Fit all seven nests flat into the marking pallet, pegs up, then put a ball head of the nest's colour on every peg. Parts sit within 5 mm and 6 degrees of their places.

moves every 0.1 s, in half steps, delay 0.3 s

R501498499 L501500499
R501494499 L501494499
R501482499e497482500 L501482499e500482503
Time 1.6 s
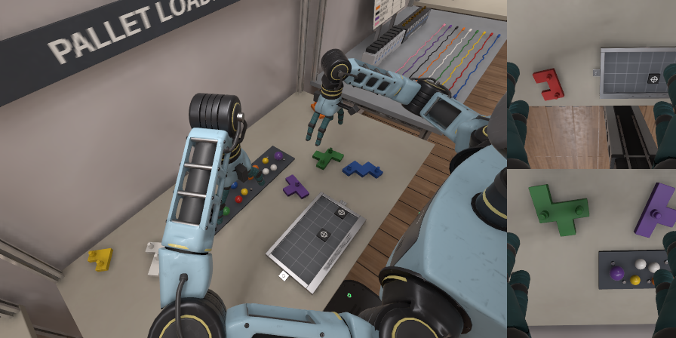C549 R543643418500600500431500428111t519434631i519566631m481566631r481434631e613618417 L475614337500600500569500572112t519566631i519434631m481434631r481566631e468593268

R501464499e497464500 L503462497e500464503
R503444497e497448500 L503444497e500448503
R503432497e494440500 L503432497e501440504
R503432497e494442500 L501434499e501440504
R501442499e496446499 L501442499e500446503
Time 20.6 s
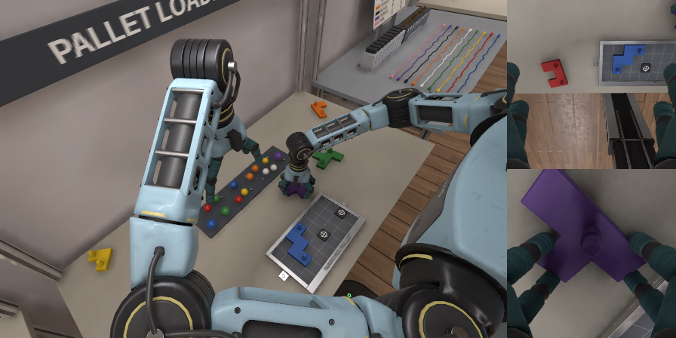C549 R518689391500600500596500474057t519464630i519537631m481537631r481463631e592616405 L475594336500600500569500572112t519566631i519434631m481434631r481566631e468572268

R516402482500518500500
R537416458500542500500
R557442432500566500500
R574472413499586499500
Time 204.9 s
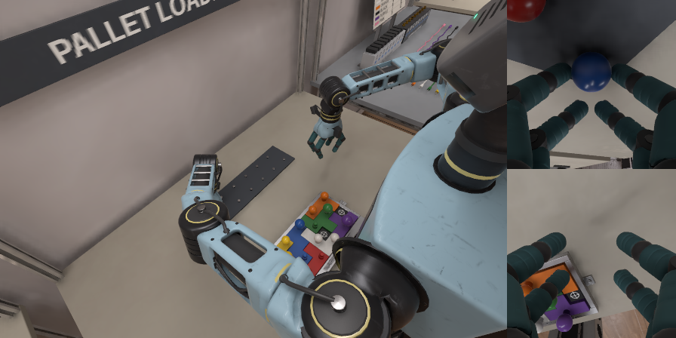C549 R543657410500600500590500544039t519472631i519528631m481528631r481472631e618590418 L443686356490591459597500476030t518523631i519477631m481491631r481509631e465606310

Lt500493498i500511497m500508496r500492496
Lt500489497i500516495m500513493r500487493
Lt500490497i500516495m500513493r500487493
L500486497t500489496i500516494m500513493
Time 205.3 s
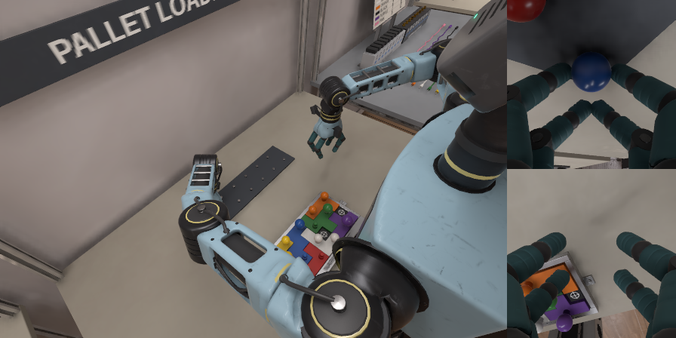C549 R543657410500600500590500544039t519472631i519528631m481528631r481472631e618590418 L443686356490591459597500476028t518522631i519477631m481494631r481507631e465606310

L500462497t500490497
L510436493500494500500
L526414486500486500500i500516495
L558416476500472500500
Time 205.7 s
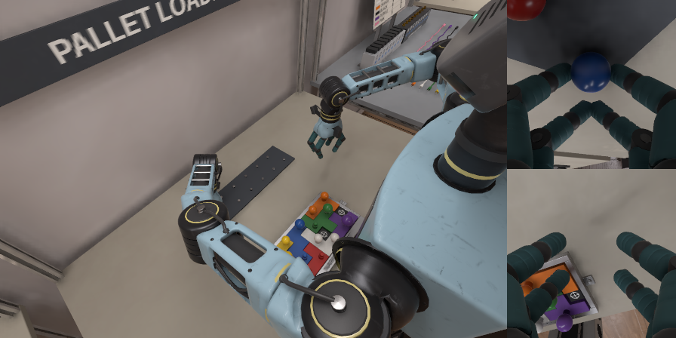C549 R543657410500600500590500544039t519472631i519528631m481528631r481472631e618590418 L443685356490591459597500476026t518520631i519478631m481495630r481506630e465606310

L598440459500452500500
L630466447499436499500
L649484440499426499500
L657492437497424497500
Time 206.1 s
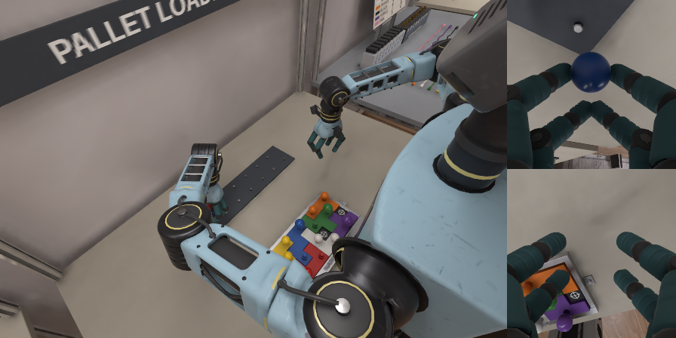C549 R543657410500600500590500544039t519472631i519528631m481528631r481472631e618590418 L451672354494591459599501488026t518520631i519478631m481495630r481506630e457599303

R500498497 L659494436497422497500e480518443
L659494436499422496500e483518443
L660494434499420496500
L660494434499420496500
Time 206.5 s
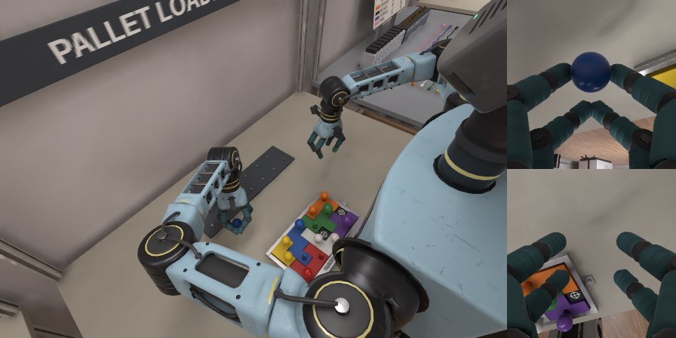C549 R543657410500600500590500544039t519472631i519528631m481528631r481472631e618590418 L476670344511591460596501529026t518520631i519478631m481495630r481506630e453601293

L660494434499420496500
L650498438499426496500
L636506444499434496500
L603520457499450496500
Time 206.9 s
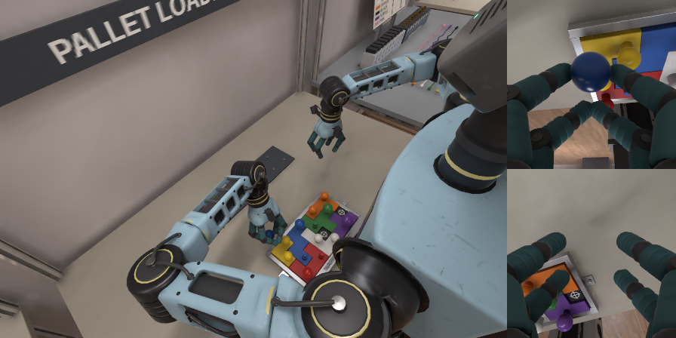C549 R543657409500600500590500544039t519472631i519528631m481528631r481472631e618590418 L501669334527591470574500567026t518520631i519478631m481495630r481506630e451604284

L565536472499468496500
L533540485
L513528493
L504514496
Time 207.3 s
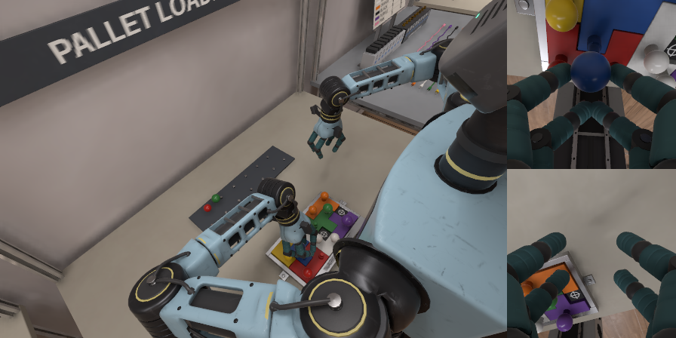C549 R543657409500600500590500544039t519472631i519528631m481528631r481472631e618590418 L520672327536591479551500586026t518520631i519478631m481495630r481506630e452609280

hold
hold
hold
hold
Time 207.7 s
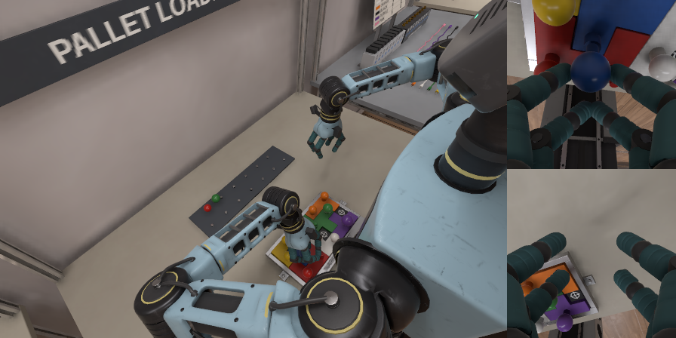C549 R543657410500600500590500544039t519472631i519528631m481528631r481472631e617590418 L521675326537591480548500588026t518520631i519478631m481495630r481506630e452611280

L501500499
L503502500
L503506500
L501508499
L501510499
L500510497
L500512497
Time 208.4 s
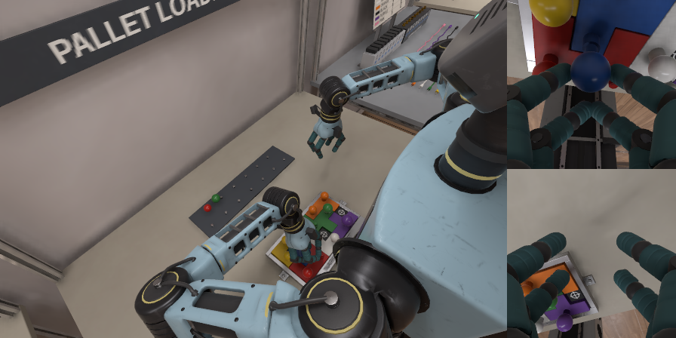C549 R543657410500600500590500544039t519472631i519528631m481528631r481472631e618590418 L521676326537591480548500588026t518520631i519478631m481495630r481506630e453612280

L500512497
L503512497
L503510497
L501508499
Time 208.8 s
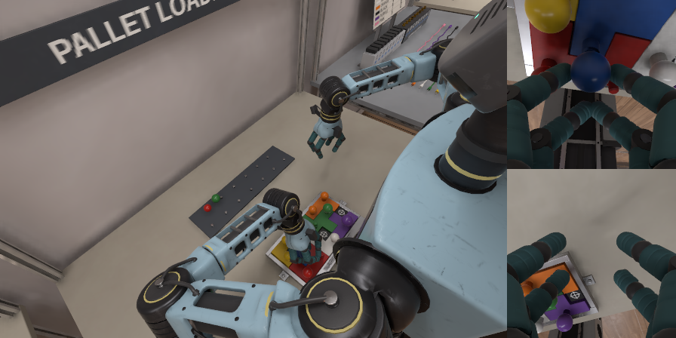C549 R543657409500600500590500544039t519472631i519528631m481528631r481472631e618590418 L521678326537591480548500588026t518520631i519478631m481495630r481506630e453613280

L500504497
hold
hold
L500500497
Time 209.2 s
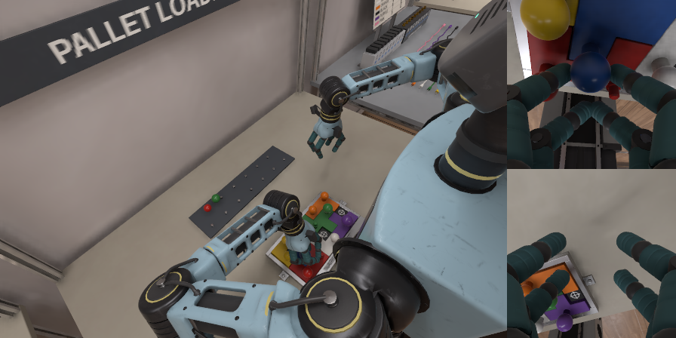C549 R543657409500600500590500544039t519472631i519528631m481528631r481472631e618590418 L522679326537591480548500588026t518520631i519478631m481495630r481506630e453613280

hold
hold
hold
L500500497
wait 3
Lt500493499i500512497m500509496r500491496
Lt500498500i500503499m500503499r500497499
Lt500501500i500499500m500499500r500501500
Lt500503500i500496500m500497500r500503500
Lt500505500i500495500m500494500r500506500
Lt500511500i500489500m500481500r500519500
Lt500507500i500494500m500482500
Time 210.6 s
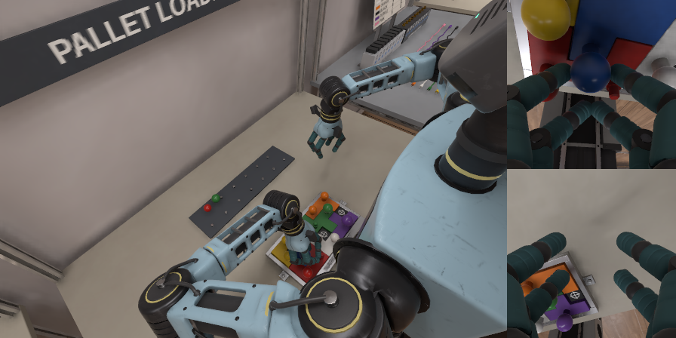C549 R543657410500600500590500544039t519472631i519528631m481528631r481472631e618590418 L521679326537591480548500588030t518522631i519476631m481493631r481508631e453613280

Lt500501500i500499500m500485500
Li500504500r500507500
Li500504500
L501494499
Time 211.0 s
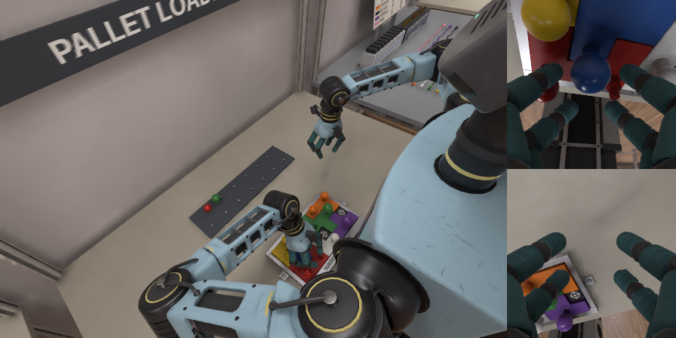C549 R543657409500600500590500544039t519472631i519528631m481528631r481472631e618590418 L522679326537591480548500588045t518530631i519469631m481476631r481524631e453613280

L501474499
L496452501500496500500
L474438517500484500500
L446438537500468500500
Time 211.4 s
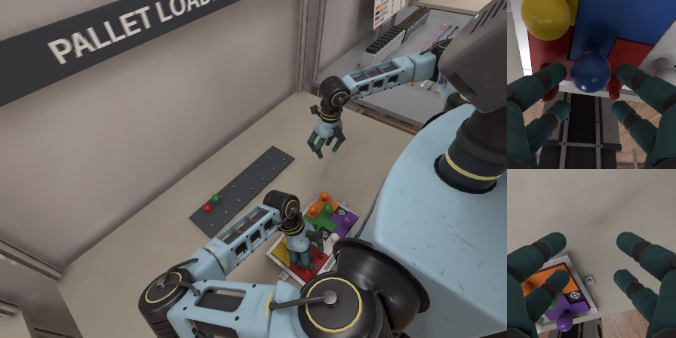C549 R543657410500600500590500544039t519472631i519528631m481528631r481472631e618590418 L522678326537591480548500588039t518527631i519473631m481473631r481527631e453613280

L411458563500450500500
L385482583500434500500
L369500593500424500500
L365508597500420500500
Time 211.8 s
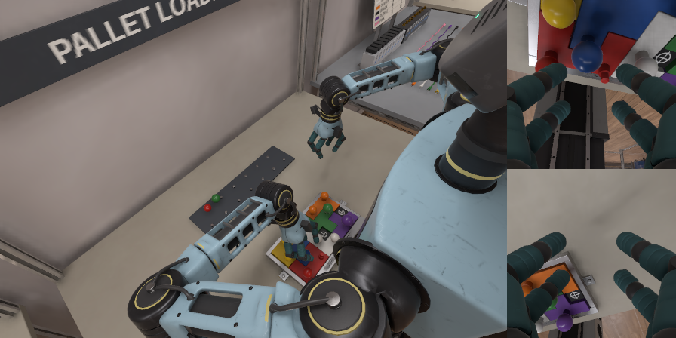C549 R543657409500600500590500544039t519472631i519528631m481528631r481472631e618590418 L515669332540591485535500594039t518527631i519473631m481473631r481527631e451608277

L364510598500420500500
L362512600501420501500
L362514600501418501500
L362516600501418501500
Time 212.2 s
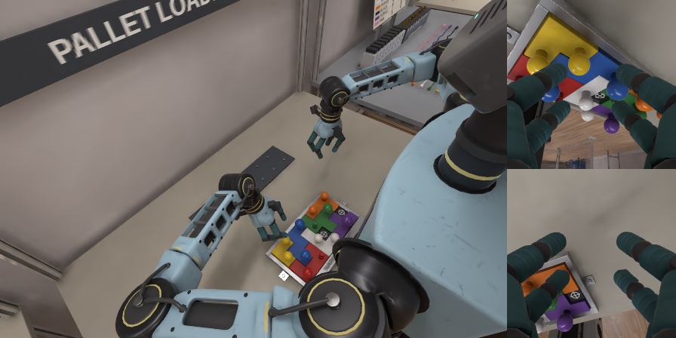C549 R543657409500600500590500544039t519472631i519528631m481528631r481472631e618590418 L494669349543590502493501600039t518527631i519473631m481473631r481527631e450607274

L364518598501418501500
L365518600501418504500
L368518597501420504500
L378516590501424504500
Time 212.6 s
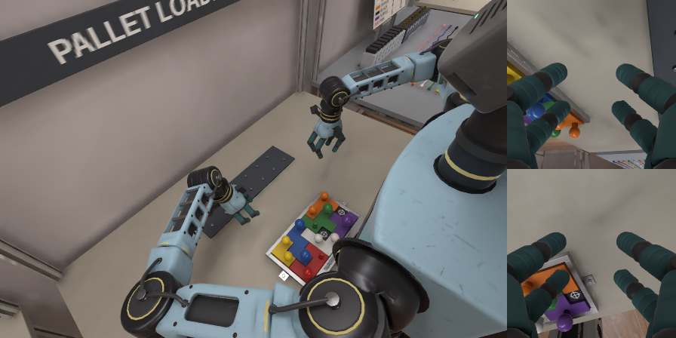C549 R543657409500600500590500544039t519472631i519528631m481528631r481472631e618590418 L471672366538590520449502586039t518527631i519473631m481473631r481527631e451608279

L401514573501438504500
L426510553501454504500
L457506531503472503500
hold
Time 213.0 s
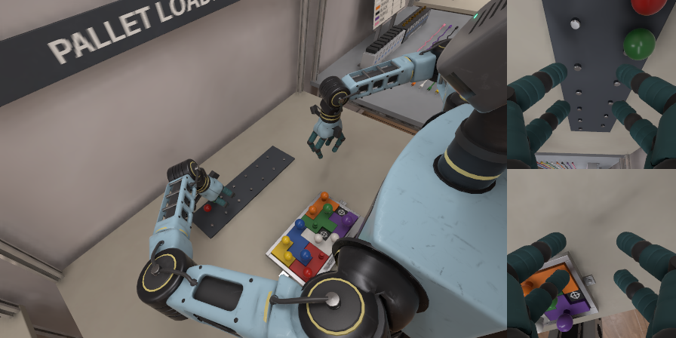C549 R543657409500600500590500544039t519472631i519528631m481528631r481472631e618590418 L453674380527591532421502562039t518527631i519473631m481473631r481527631e453608287

hold
hold
hold
hold
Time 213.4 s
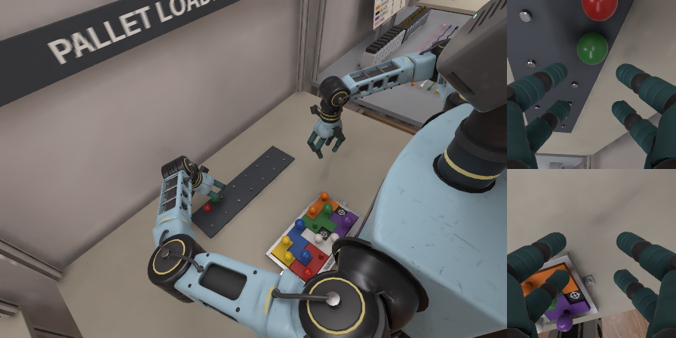C549 R543657409500600500590500544039t519472631i519528631m481528631r481472631e618590418 L446676386521591537412501548039t518527631i519473631m481473631r481527631e456608294

hold
L501498499
hold
L501498499
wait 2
L504512501
L506526506
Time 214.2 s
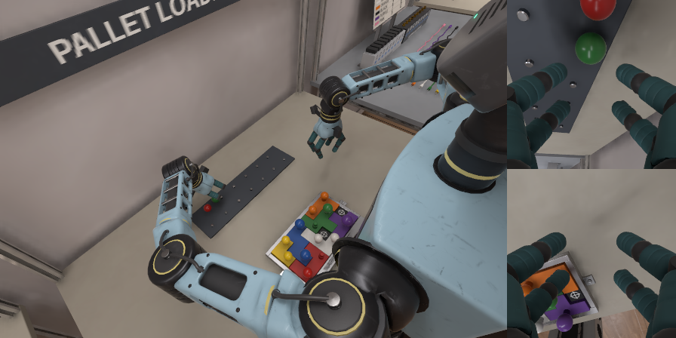C549 R543657409500600500590500544039t519472631i519528631m481528631r481472631e618590418 L446676386520591537412500548039t518527631i519473631m481473631r481527631e456608294

L508540509
L508546509
L507542507
L504532504
L503520500
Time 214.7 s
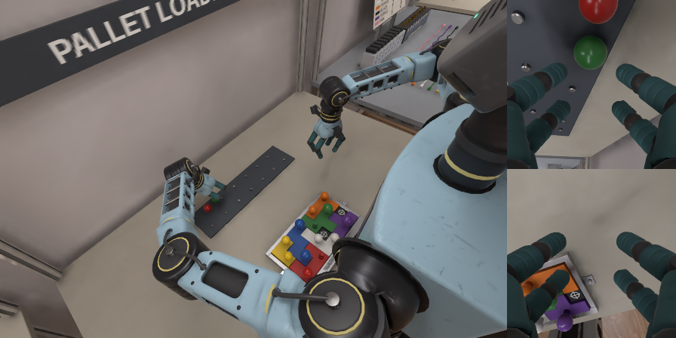C549 R543657409500600500590500544039t519472631i519528631m481528631r481472631e618590418 L446680388521591537412500548039t518527631i519473631m481473631r481527631e458611297

hold
hold
Lt500495500i500505500m500505500r500495500
hold
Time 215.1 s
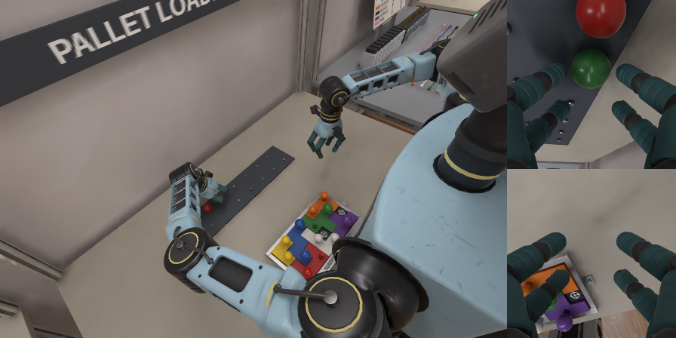C549 R543657410500600500590500544039t519472631i519528631m481528631r481472631e618590418 L447685389521591537412500548039t518527631i519473631m481473631r481527631e460613299

Lt500495500i500505500m500505500r500495500
Lt500495500i500505500m500505500r500495500
Lt500499500i500501500m500505500r500495500
Lm500505500r500495500
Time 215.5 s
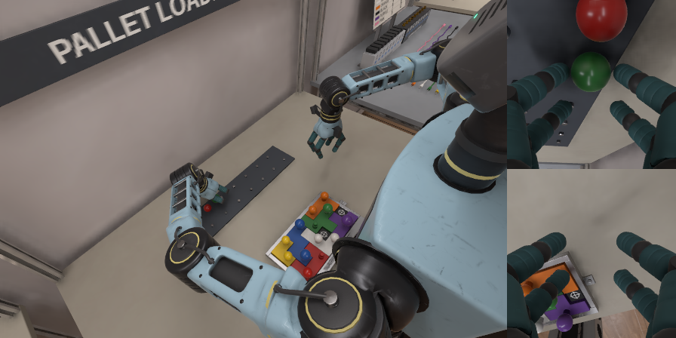C549 R543657410500600500590500544039t519472631i519528631m481528631r481472631e618590418 L447686389520591537412500548031t518523631i519476631m481476631r481523631e461613299

Lm500505500r500495500
Lm500505500r500495500
Lm500505500r500495500
Lm500505500r500495500
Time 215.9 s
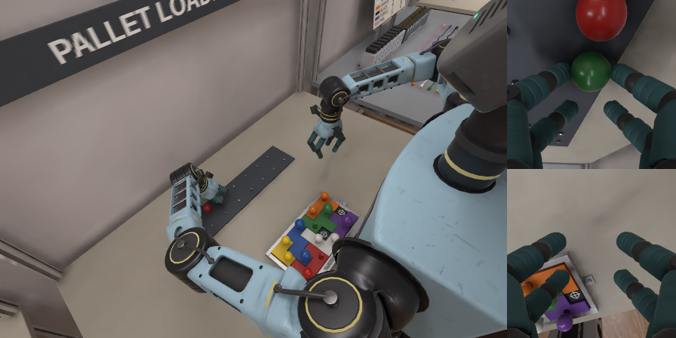C549 R543657410500600500590500544039t519472631i519528631m481528631r481472631e618590418 L447686389520591537412500548030t518523632i519477632m481482631r481518631e460613299

Lm500505500r500495500
Lm500505500r500495500
Lm500505500r500495500
Lm500505500r500495500
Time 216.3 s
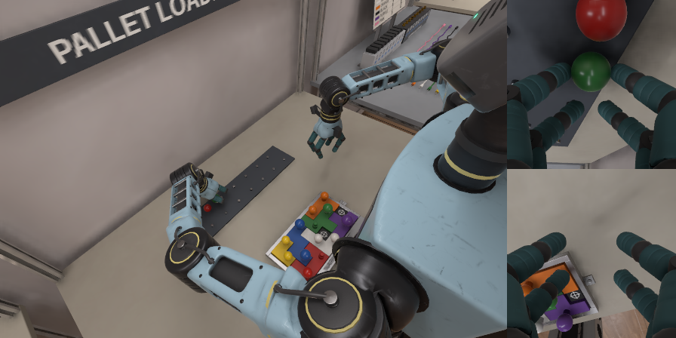C549 R543657410500600500590500544039t519472631i519528631m481528631r481472631e618590418 L447686389520591537412500548030t518523631i519477632m481487631r481513631e460613299

Lm500505500r500495500
Lt500497499i500504499m500502499r500498499
Lt500493498i500510497m500507496r500493496
Lt500490497i500515495m500512493r500488493
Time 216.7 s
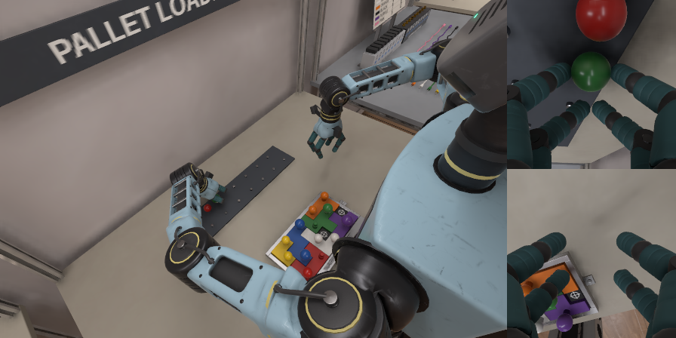C549 R543657410500600500590500544039t519472631i519528631m481528631r481472631e618590418 L447686389520591537412500548030t518523631i519477632m481492631r481508631e460613299

Lt500490497i500516495m500513493r500487493
Lt500490497i500516495
hold
L503486497
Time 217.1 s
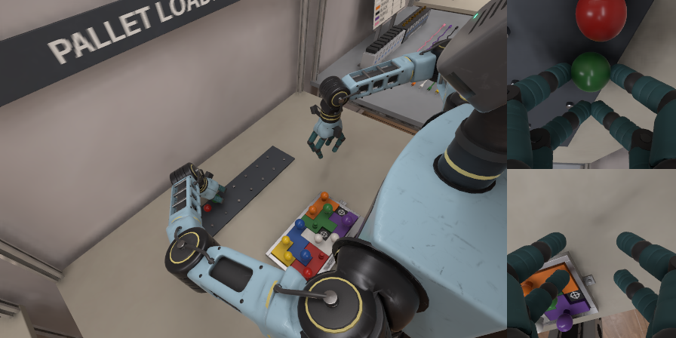C549 R543657410500600500590500544039t519472631i519528631m481528631r481472631e618590418 L447686389520591537412500548027t518521631i519478631m481494630r481506630e461613299

L501466499
L507438496500502500500
L518416490500504500500
L550416479500508500500e463458457
L589438462500516500500e466470449
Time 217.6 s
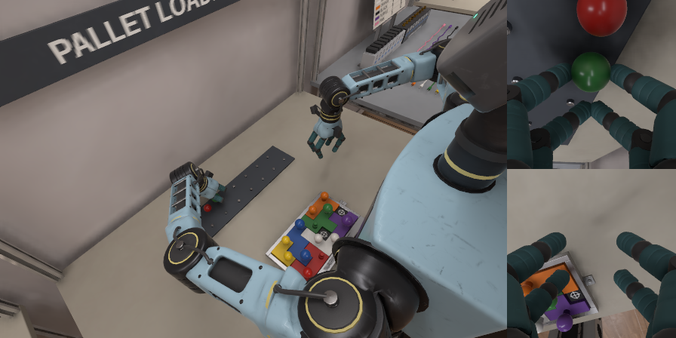C549 R543657410500600500590500544039t519472631i519528631m481528631r481472631e618590418 L447683389520591537412500548026t518521631i519478631m481494630r481505630e459611298

L625464450499522499500
L645484441499526499500
L652492440499528499500
L654496440497528497500
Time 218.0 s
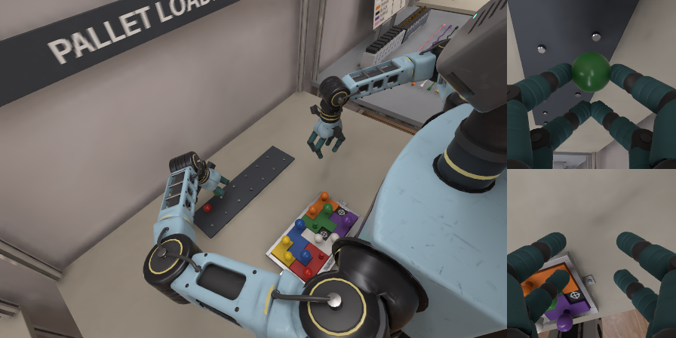C549 R543657410500600500590500544039t519472631i519528631m481528631r481472631e618590418 L456671386521591536415499553026t518521631i519478631m481494630r481505630e453605289

L654496440499528496500
L656496438499528496500
L656496438500528497500
L656496438499528499500
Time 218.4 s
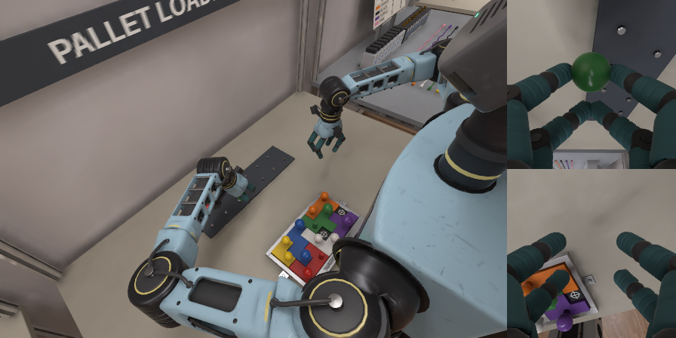C549 R543657409500600500590500544039t519472631i519528631m481528631r481472631e618590418 L480669376526591533423499564026t518521631i519478631m481494630r481505630e451606284

L657496440499528499500e511514526
L656496441499530499500e514512537
L643500446500526497500
L623510451500524497500
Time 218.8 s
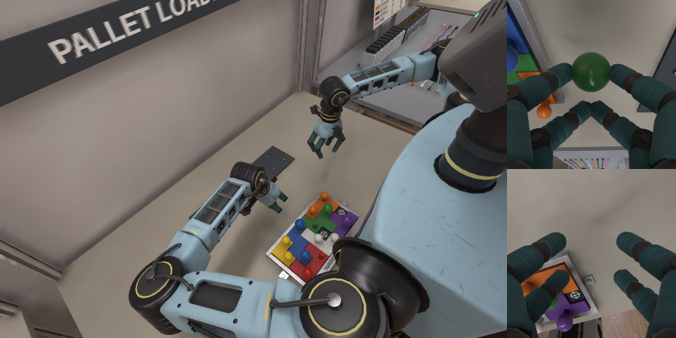C549 R543657409500600500590500544039t519472631i519528631m481528631r481472631e618590418 L505669366531591528434499575026t518521631i519478631m481494630r481505630e452608285

L592524462499518499500
L557536475
L526538486
hold
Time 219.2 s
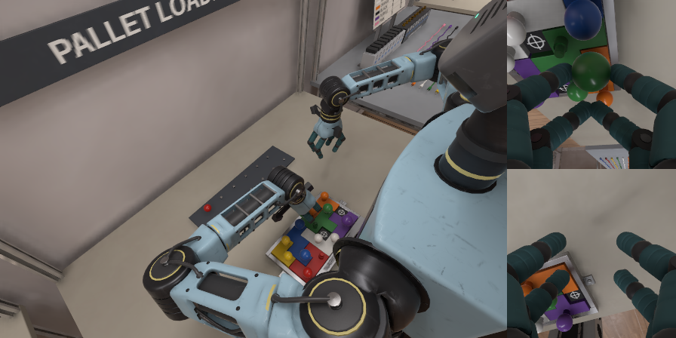C549 R543657410500600500590500544039t519472631i519528631m481528631r481472631e618590418 L527670358535591523445500584026t518521631i519478631m481494630r481505630e456611291

hold
hold
hold
L501500499
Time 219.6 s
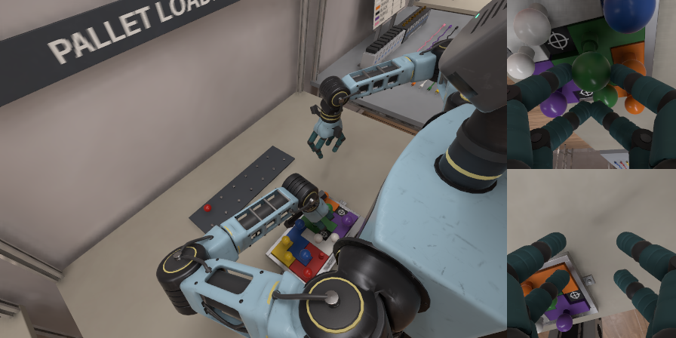C549 R543657410500600500590500544039t519472631i519528631m481528631r481472631e617590418 L532675355536591521448500586026t518521631i519478631m481494630r481505630e457614291

L501504499
L501508496
L501512496
L500512497
L500512497
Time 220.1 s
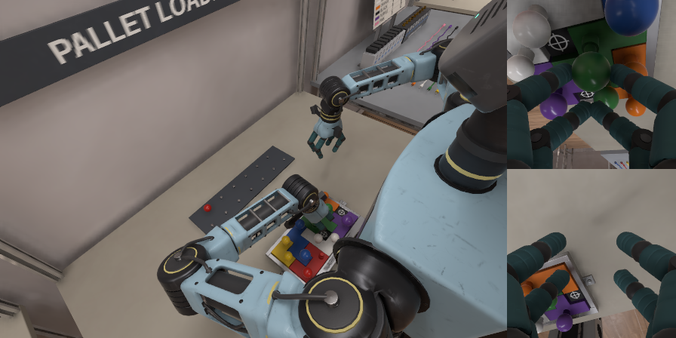C549 R543657410500600500590500544039t519472631i519528631m481528631r481472631e618590418 L532676355536591521448500586026t518521631i519478631m481494630r481505630e458614292

L500512497
L500512497
L500510497
L500506497
